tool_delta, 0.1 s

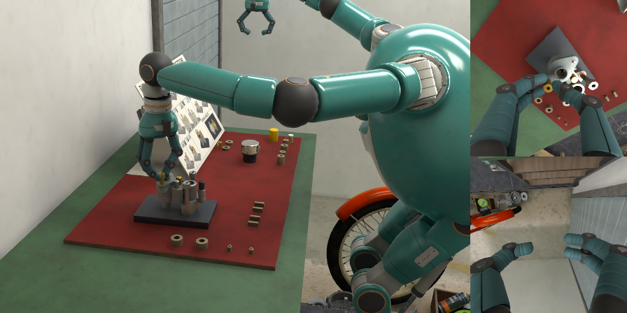R 84 312 1931, -1 100 0, -98 -1 18, 42, tips 0 -30 129, 12 29 130, -12 29 130. L -160 477 1039, 0 100 1, 81 0 59, 7, tips 0 13 145, 12 -10 145, -12 -12 146. Base. Camera 610, 1 39 92, 100 -2 0

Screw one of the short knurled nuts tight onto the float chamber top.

R500500500500500500499t500500500i500500500m500500500 L499502500500499558493t500495498i500500500m500504499 B500500500
